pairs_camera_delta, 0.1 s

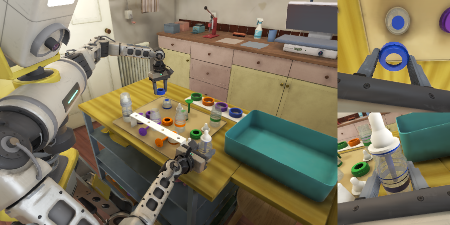R 145 141 811, 67 -23 70, 73 35 -59, 50. L -48 -123 1185, 3 85 53, -84 31 -45, 55. Base. Camera 603, -2 -85 -53

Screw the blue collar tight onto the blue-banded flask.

R: position x=+0 y=+1 z=+1 rotation rx=-0.2 ry=-0.1 rz=+0.1 grip=-9 | L: position x=+17 y=+1 z=-50 rotation rx=-0.3 ry=-5.9 rz=-2.8 grip=-9 | base forward=+0 left=+0 turn_left=+0.0
